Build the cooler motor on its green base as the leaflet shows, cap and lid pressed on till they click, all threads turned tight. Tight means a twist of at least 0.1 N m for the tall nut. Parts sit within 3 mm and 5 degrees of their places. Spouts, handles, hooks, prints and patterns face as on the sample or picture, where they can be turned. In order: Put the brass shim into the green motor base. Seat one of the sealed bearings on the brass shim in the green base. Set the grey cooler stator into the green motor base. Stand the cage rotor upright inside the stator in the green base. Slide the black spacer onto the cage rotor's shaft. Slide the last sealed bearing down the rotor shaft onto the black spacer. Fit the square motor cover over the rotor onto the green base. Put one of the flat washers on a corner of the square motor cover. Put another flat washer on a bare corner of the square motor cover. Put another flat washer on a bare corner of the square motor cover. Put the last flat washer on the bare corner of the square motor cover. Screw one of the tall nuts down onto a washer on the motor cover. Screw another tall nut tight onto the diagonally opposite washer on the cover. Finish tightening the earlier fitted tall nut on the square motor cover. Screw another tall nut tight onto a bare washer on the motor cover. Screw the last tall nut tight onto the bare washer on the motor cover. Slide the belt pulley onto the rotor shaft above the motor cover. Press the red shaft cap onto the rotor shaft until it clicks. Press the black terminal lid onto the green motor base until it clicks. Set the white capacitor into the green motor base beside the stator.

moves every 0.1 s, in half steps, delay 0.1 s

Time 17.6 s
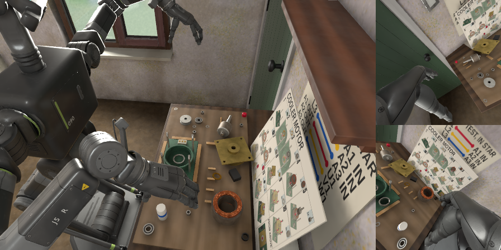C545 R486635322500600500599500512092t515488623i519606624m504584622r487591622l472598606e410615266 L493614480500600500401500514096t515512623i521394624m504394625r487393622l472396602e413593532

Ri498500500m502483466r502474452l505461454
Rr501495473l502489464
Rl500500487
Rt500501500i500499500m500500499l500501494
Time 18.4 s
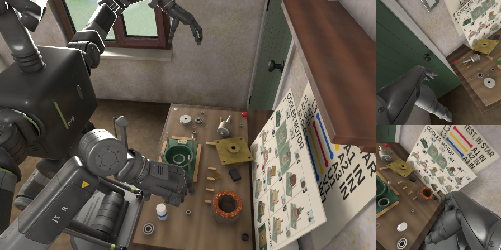C545 R486633322500600500600500510062t515494624i516598625m506543575r490540566l478539560e412614266 L493614480500600500401500514096t515512623i521394624m504394625r487393622l472396602e413593532

R531520543500526500500t499512500i499487500
R540536549500526500500t499514500i499487500
R543546552498526499500t500514500i500487500
R542550554498526499500t500511500i500488500
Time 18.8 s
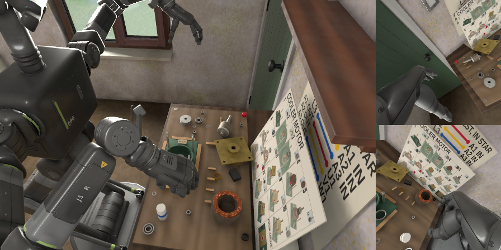C545 R492635330500600501600500494037t515510624i515581625m506543575r490540566l478539560e423615272 L493614480500600500401500514096t515512623i521394624m504394625r487393622l472396602e413593532

R541550554500526500500t500509500i500488500
R542550554500526500500t500508500i500495500
R542550554500526500500t501508500i500495500
R541548554499524498500t501506499i501492498m500500499e558516559
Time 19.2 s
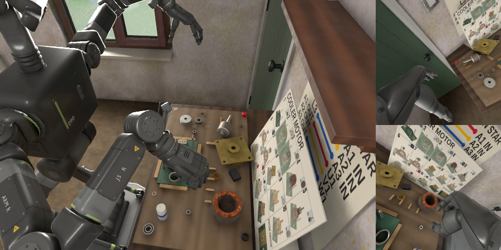C545 R501646341499600500597501476018t514523624i515568625m506543574r490540566l478539560e436619282 L493614480500600500401500514096t515512623i521394624m504394625r487393622l472396602e413593532

R541548554499524498500t500499500i500499500m500501500e555514562
R541548554501526498500t500502500i500498500m500501500
R541550554500526500500t501517495i502485495m500500498r500500498l501500498
R541550552500526500500t500502500i499500500m500499500r501500500l501500500
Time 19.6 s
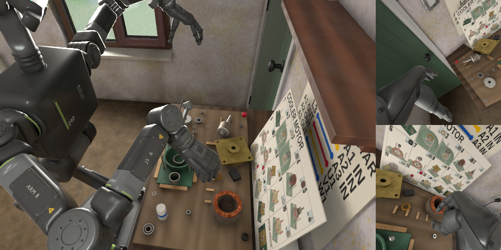C545 R508654351500600500592500461012t515527624i516564625m506544574r490540566l478539560e448623294 L493614481500600500401500514096t515512623i521394624m504394625r487393622l472396602e413593532

R539548551500526500500i499504501m500500501r500500501
R537548551501524498500r500500501l500500501
R531550543501522498500
R523548530499520498500
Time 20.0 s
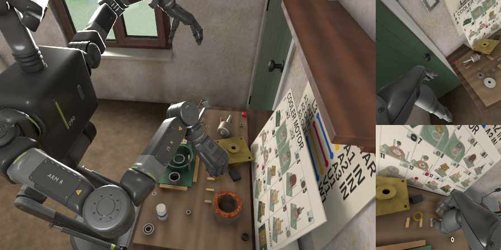C545 R518666363499600500583501444009t515530624i515564625m506544575r490540566l479539559e456628309 L493614481500600500401500514096t515512623i521394624m504394625r487393622l472396602e413593532

R512542516498518499500
R505536506500514500500
R502522501
R498512499501504498500
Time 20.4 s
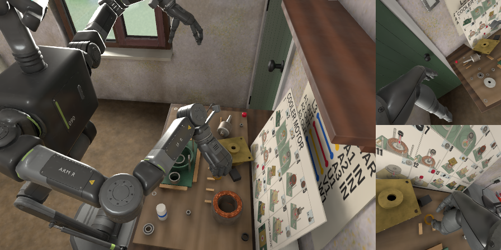C545 R521675368500600500575500434011t515529624i515565625m506544575r490540566l479539560e458632318 L493614481500600500401500514096t515512623i521394624m504394625r487393622l472396602e413593532

R498502499
hold
R499500498
Re502492501
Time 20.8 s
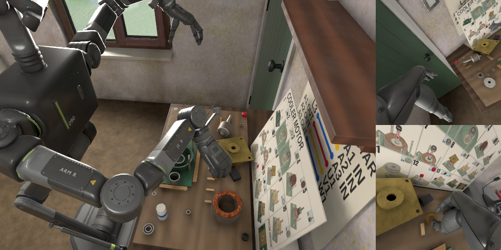C545 R521677368500600500574500432011t515529624i515565625m506544575r490540566l479539560e458633319 L493614480500600500401500514096t515512623i521394624m504394625r487393622l472396602e413593532

hold
hold
hold
R498498499
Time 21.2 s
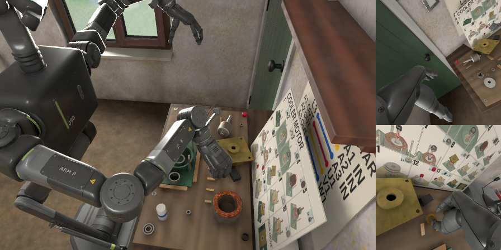C545 R521677368500600500574500432011t515529624i515565625m506544575r490540566l479539560e458632318 L493614481500600500401500514096t515512623i521394624m504394625r487393622l472396602e413592532

hold
R496496499
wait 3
R495510496
R492524493
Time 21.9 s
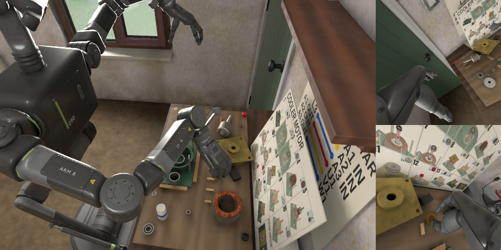C545 R521677368500600500574500432011t515529624i515565625m506544575r490540566l479539560e458632318 L493614481500600500401500514096t515512623i521394624m504394625r487393622l472396602e413593532

R493534496
R497532497
R498522499
hold
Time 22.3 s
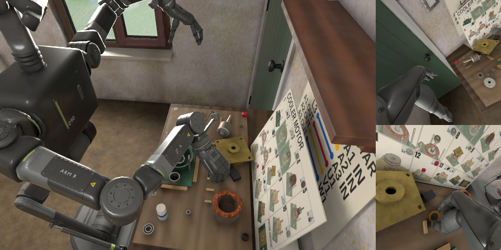C545 R520683367501600500574499432011t515529624i515565625m506544575r490540566l479539560e457636318 L493614480500600500401500514096t515512623i521394624m504394625r487393622l472396602e413592532

hold
hold
R499504498
R499500498t500499501
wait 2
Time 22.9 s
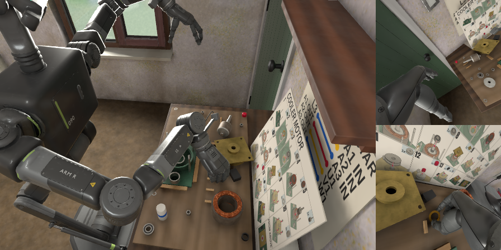C545 R520683367501600500574500432011t515529624i515565625m506544575r490540566l479539560e457636318 L493614481500600500401500514096t515512623i521394624m504394625r487393622l472396602e413593532

hold
Rt501499500
hold
Rt500501500i500495500
Rt500501500
Ri500495500
Ri501494500
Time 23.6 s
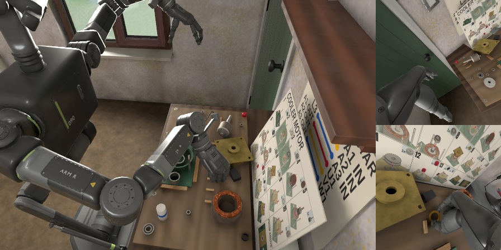C545 R520683367500600500574500432010t515529625i515562626m506544575r490540566l479539560e457636318 L493614481500600500401500514096t515512623i521394624m504394625r487393622l472396602e413592532

Ri501495500
Ri501494500
Ri501493500
Rt500503500i500496499
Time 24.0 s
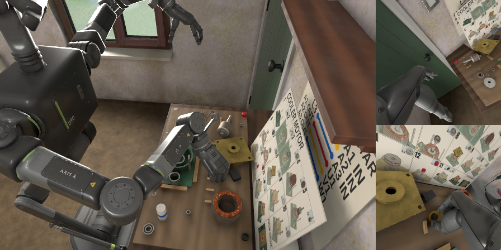C545 R520683367501600500574499432008t515529625i516558626m506544575r490540566l479539560e457636318 L493614481500600500401500514096t515512623i521394624m504394625r487393622l472396602e413592532

Rt501508498i501493497m500499498r500500498l500500499
Rt501510498i501494497m500500497r500500497l501500497
hold
Rt501507498i500498499m500500497r500500497
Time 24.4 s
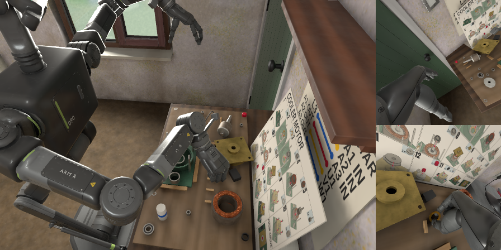C545 R520683367500600500574500432003t514531624i517552625m506544573r490540564l479539558e457636318 L493614481500600500401500514096t515512623i521394624m504394625r487393622l472396602e413593532

Rt501507498i500496499m500500497r500500497l500500497
Rm500500497
R499496496m500500497r500500497
R499490496m500500497l500501498
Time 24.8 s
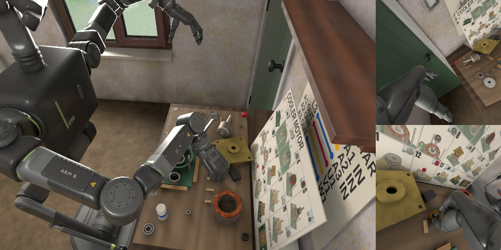C545 R520683367500600500574500432000t515535623i517549624m506544569r490540561l479539555e457636318 L493614481500600500401500514096t515512623i521394624m504394625r487393622l472396602e413592532

R499480496i500498499m500500497r500501498
R498468499t500503500m500500497
R498468499m500501498l500501499
Rt499500502i499503502m500500508r500500507l500499507
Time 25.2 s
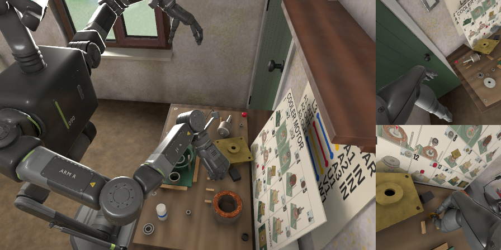C545 R520680367500600500574500432000t515537623i517548623m506544566r490541559l479540553e457634318 L493614480500600500401500514096t515512623i521394624m504394625r487393622l472396602e413592532

R498494499t499500501
Rt500502501
Rt500504500m500500503
R501498498500502500500t500504500
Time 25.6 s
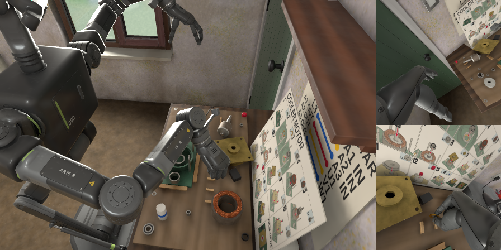C545 R520678367500600500574500432000t515538624i517551625m506544573r490540565l478539559e458634318 L493614481500600500401500514096t515512623i521394624m504394625r487393622l472396602e413593532

R507496492493510494500t500501500
R513496483486520485500t501504498i501494498m500500498r500500499l501500498
R519498478480526482500t501506498i501492498m500500497r500500497
R521500477478528481500m500500497l501500497
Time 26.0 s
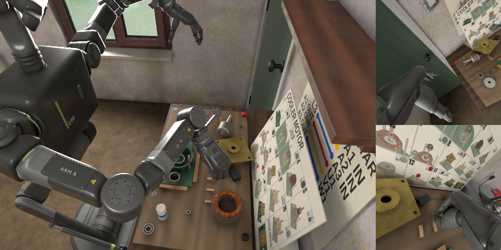C545 R521677366503600497571496429000t515540625i517552625m506544574r490541566l478539560e458633320 L493614480500600500401500514096t515512623i521394624m504394625r487393622l472396602e413593532

R520502481480526484500m500500497r500500497
R515506484483520487500t501505498m500500497r500500497l500500497e509496534
R507512490490512493500t501506498m500500497
R502514494i501494498m500500497r499500497l500500498
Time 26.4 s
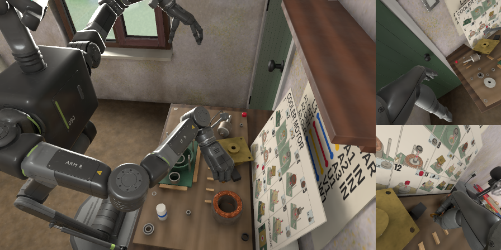C545 R526678361513597480554477419000t515541624i517549625m506544570r491541562l479539556e460633327 L493614481500600500401500514096t515512623i521394624m504394625r487393622l472396602e413592532

R499512498m500500497l500501498
Rm500500497r500501498
Rt501507498l500501498
Rm500501498r500501499
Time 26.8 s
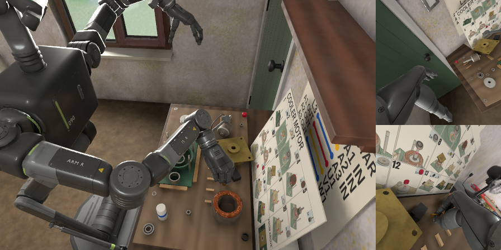C545 R527680361514597478552474418000t514540624i517550625m506544567r490540559l479540554e460634328 L493614480500600500401500514096t515512623i521394624m504394625r487393622l472396602e413592532

Rr499501499l500501499
Rt502506498i501495498m500501500
Rt502499499i500503500m500499504r500500502l500500502
Rt501491500i498514501m500498508r500499504l500499503
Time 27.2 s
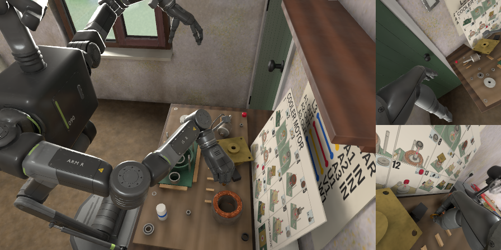C545 R527680361514597478552474418000t514540624i517549625m506545564r490542558l478541552e460634328 L493614481500600500401500514096t515512623i521394624m504394625r487393622l472396602e413592532

Rt501490500i498517501m500499508r501497505l501498506
Ri498513500m500500506r500497504l501499505
Rm500500502r500499503l501499504
Rm500500501r500500502
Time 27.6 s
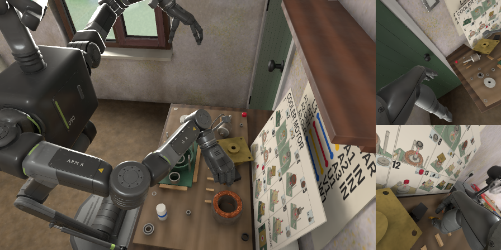C545 R527680361514597478552474418006t515532624i516561626m506543572r490540562l478539557e460634328 L493614481500600500401500514096t515512623i521394624m504394625r487393622l472396602e413592532

Rl500500501
Rr500501501
Rr500501501
R496498501
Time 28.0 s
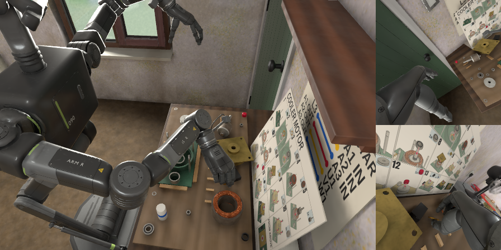C545 R527680361514597478552474418010t515529624i515564626m506543574r490539565l479539560e460634328 L493614481500600500401500514096t515512623i521394624m504394625r487393622l472396602e413592532

R494498507
R490498512
R490498514
R488498511
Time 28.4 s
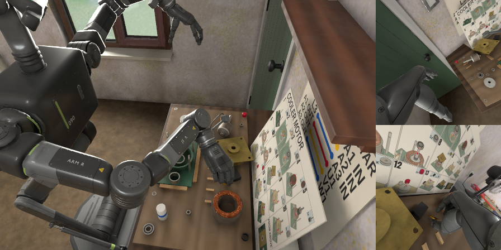C545 R526680362514597478552474418010t515529624i515564626m506543574r490540566l479539560e460634329 L493614480500600500401500514096t515512623i521394624m504394625r487393622l472396602e413592532

R490498512
R490498512
R490496512502500501500
R494492505509500505500
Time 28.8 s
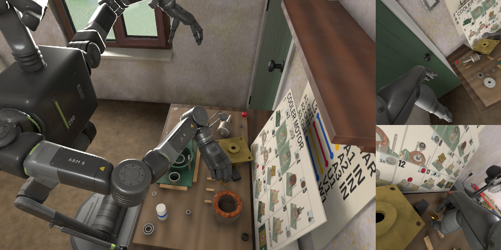C545 R525680365514597478552474418010t515529624i515564626m506543574r490540566l479539560e461635330 L493614481500600500401500514096t515512623i521394624m504394625r487393622l472396602e413592532

R502484492519500512500
R507478483527502516500
R509478484527500516500
R506482487521500513500
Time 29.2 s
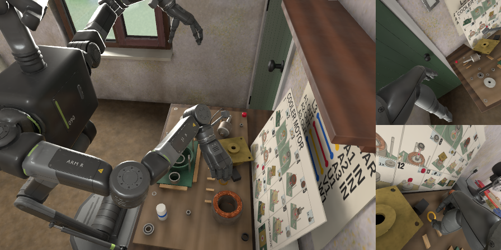C545 R525678365507599489553487416010t515529624i515564626m506543574r490540566l479539560e460634327 L493614481500600500401500514096t515512623i521394624m504394625r487393622l472396602e413592532

R504488493512500508500
R501492496505500504500
hold
R499498498502500501500
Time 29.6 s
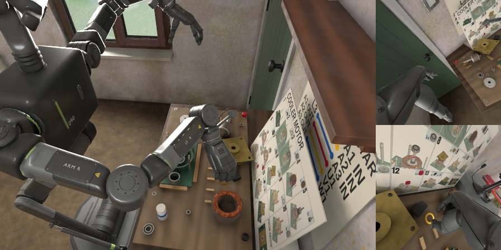C545 R526676364501600499553499415010t515529624i515564626m506543574r490540566l479539560e460633325 L493614480500600500401500514096t515512623i521394624m504394625r487393622l472396602e413592532

hold
R497498495
hold
hold
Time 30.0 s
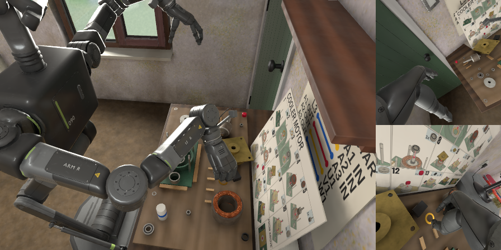C545 R526676363500600500553500415010t515529624i515564626m506543574r490540566l479539560e460633325 L493614481500600500401500514096t515512623i521394624m504394625r487393622l472396602e413592532

hold
R500512500
R499526502
R498536501
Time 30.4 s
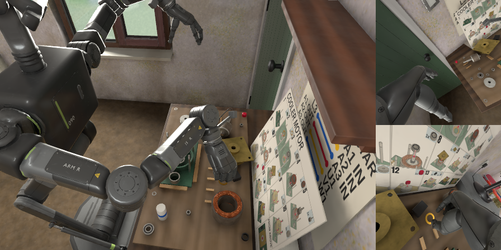C545 R526677363500600500553500415010t515529624i515564626m506543574r490540566l479539560e460633325 L493614481500600500401500514096t515512623i521394624m504394625r487393622l472396602e413592532

R498532499e497510503
R499520498
hold
hold
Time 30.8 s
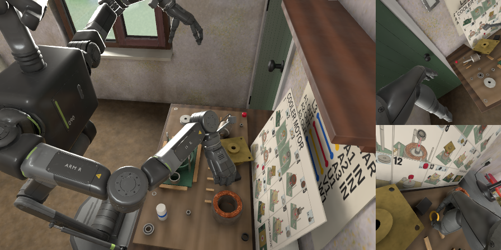C545 R526683364500600500553500415010t515529624i515564626m506543574r490540566l479539560e459635325 L493614481500600500401500514096t515512623i521394624m504394625r487393622l472396602e413592532

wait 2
R499500498i500501499
hold
Ri500502500
Ri500501500
R499500498
hold
Rt500502500i500499500
Rt500505500i500497500
Ri500497501
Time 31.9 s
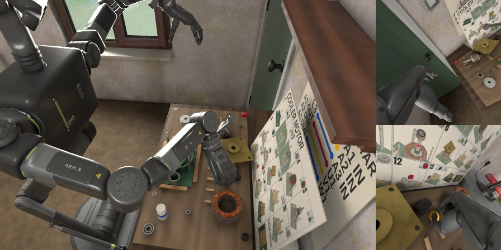C545 R526683364500600500553500415010t515529624i515565625m506543574r490540566l479539560e459635325 L493614481500600500401500514096t515512623i521394624m504394625r487393622l472396602e413592532

Rt500505500i500497501
Rt500506500i500496501
Ri501494500
Rt500500499i501493500
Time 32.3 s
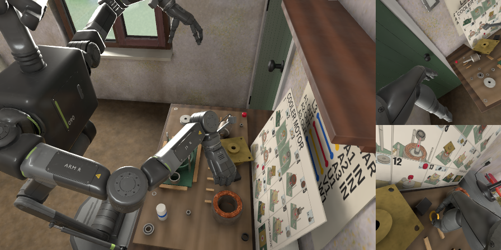C545 R526683364500600500553500415005t515533625i515561626m506543574r490540566l479539560e459635325 L493614481500600500401500514096t515512623i521394624m504394625r487393622l472396602e413592532

Rt500500499i501493499
Rt500507498i501493498m500500499l500500499
Rt501512497i502491496m500500497r500500497l501500497
hold
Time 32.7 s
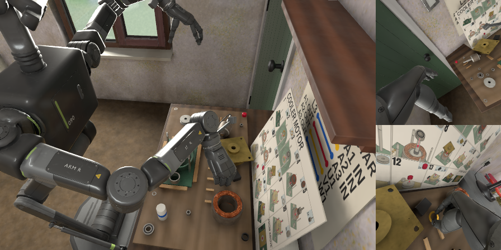C545 R526683363500600500553500415005t515531625i516558626m506543574r490540566l479539559e459635325 L493614480500600500401500514096t515512623i521394624m504394625r487393622l472396602e413592532

Rt501512497i501491497m500500497r500500497
Rm500500497r500500497l500500498
Rm500500497l500500498
hold
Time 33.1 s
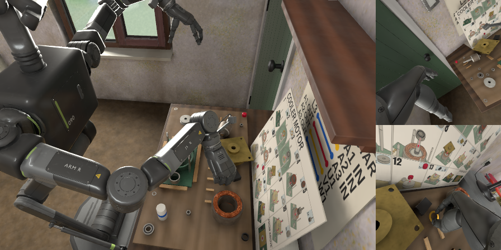C545 R526683364500600500553500415005t515532625i516560626m506544570r490540562l479539556e459635325 L493614481500600500401500514096t515512623i521394624m504394625r487393622l472396602e413592532

R497494497m500500497r500501497l500501498
R497486497
R499474498t501510498i502491497m500500497l500501498
R498468499t501508498i501493498r499501499l500501499
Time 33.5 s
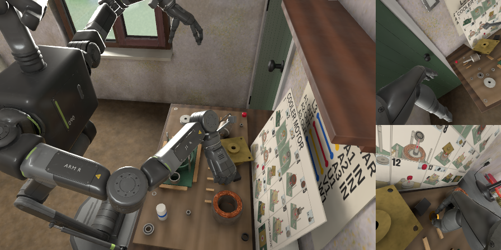C545 R526681363500600500553500415005t515533625i515560626m507544567r491541559l479540554e459635325 L493614480500600500401500514096t515512623i521394624m504394625r487393622l472396602e413592532

R498474499m500500501r499501501
Rl500500501
hold
hold
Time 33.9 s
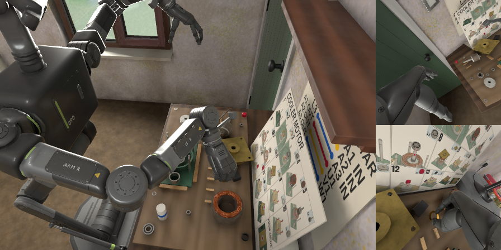C545 R526677363500600500553500415004t515533625i515560626m507544567r490542559l478541554e460633325 L493614481500600500401500514096t515512623i521394624m504394625r487393622l472396602e413592532

R496472501500494500500
R488444505500488500500e505462483
R471416514500480500500e507428469
R448414527500474500500e504410464
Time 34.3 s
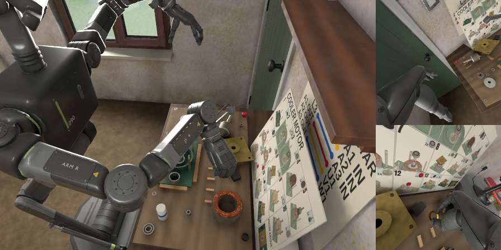C545 R525671364500600500558500418004t515533625i515560626m507544567r490542560l478541554e460630323 L493614481500600500401500514096t515512623i521394624m504394625r487393622l472396602e413592532

R424422538500472500500e501408469
R407444548502472501500e497412480
R399458554501474502500i501492498r500500501l501500501e495414488
R398468556499474502500t500509497i501491497l501500500e496412505
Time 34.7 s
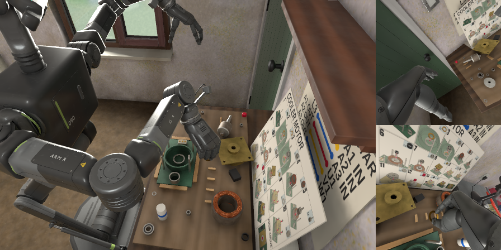C545 R509657373501600500572499431004t515533625i515560626m507544567r490542560l478541554e461613317 L493614481500600500401500514096t515512623i521394624m504394625r487393622l472396602e413592532

R398490556499472502500i502490497m500500499r500500499e496418513
R403516553499468502500t501510497l500500499e497442516
R427558537501466502500i502490497m500501498r500501498l500500498e502492509
R456588521501468502500r500501498e506534502
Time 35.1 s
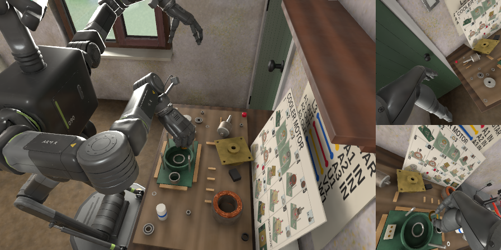C545 R492656382501600499583499444004t515533625i516560626m507544567r490541560l479541554e460598319 L493614481500600500401500514096t515512623i521394624m504394625r487393622l472396602e413592532

R479594506501476502500l500501499
R493568502502484501500
R498540499500492500500t501509498i501491497
R498516499500496500500t500507499i500493498m500499501r500500501l501499501
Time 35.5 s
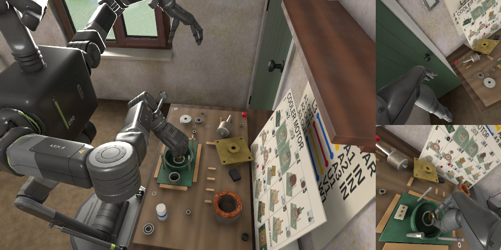C545 R486673385500600500592500460005t515533625i516560626m507545565r490542558l478541552e461605318 L493614480500600500401500514096t515512623i521394624m504394625r487393622l472396602e413592532

Rr500499502l501499502
R501500498t500508498i501493498m500499502
hold
hold
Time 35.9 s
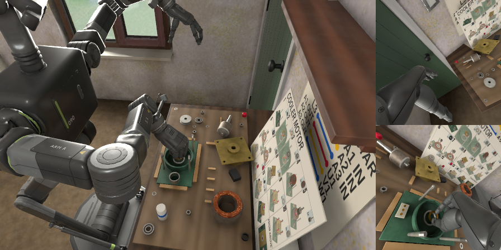C545 R486675385500600500592500461004t515533625i515560626m507544567r490542560l479540554e461606318 L493614481500600500401500514096t515512623i521394624m504394625r487393622l472396602e413592532

hold
R498510499
R498522501
R498526501
R500516500
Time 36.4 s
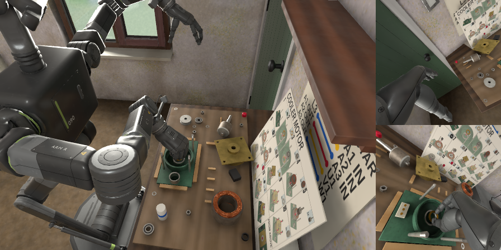C545 R486677385500600500592500461004t515533625i515560626m507544567r490541560l479540554e461608319 L493614481500600500401500514096t515512623i521394624m504394625r487393622l472396602e413592532

R501508498
hold
hold
Rm500500501r500500501l500500501
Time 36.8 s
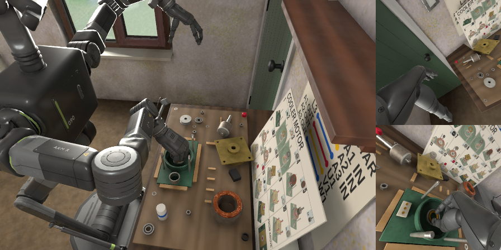C545 R486679386500600500592500461004t515533625i515560626m507544567r490541560l479540554e461609319 L493614481500600500401500514096t515512623i521394624m504394625r487393622l472396602e413592532

Rt501505498i501496498m500500502r500500502l500500502
Rt500501499i500500499r500499504
Rt500498499i499504499m500500502r500499505l500500502
Rm500500502r500498503
Rt500498500i499504500m500500502r500500502l500500502
